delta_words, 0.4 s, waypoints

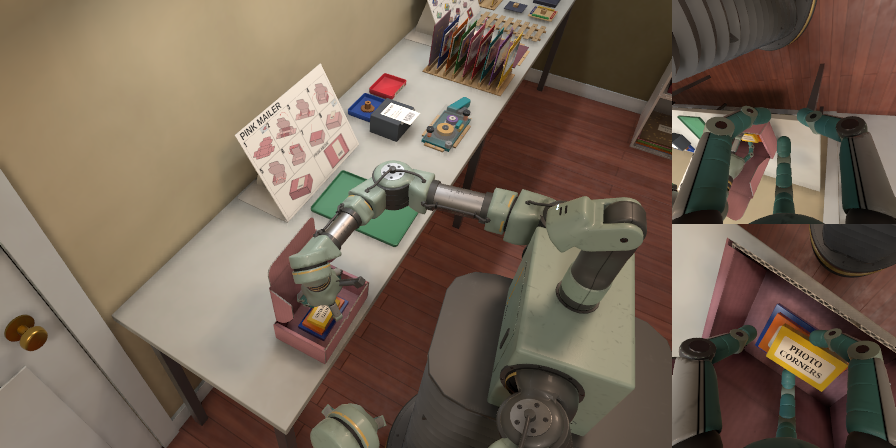R -20 1056 677, 14 96 25, -47 29 -83, 65, tips 0 -43 147, 32 23 146, -30 25 146. L 28 930 317, 8 93 37, -18 38 -91, 35, tips 0 26 147, 23 -13 147, -22 -13 146. Base. Camera 1105, 0 75 66, 100 0 0

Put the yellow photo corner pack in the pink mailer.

R up 23 away 1 close 3t500500500i499498500m501498500 L open 1t500500500i500500500m500500500 B500500500
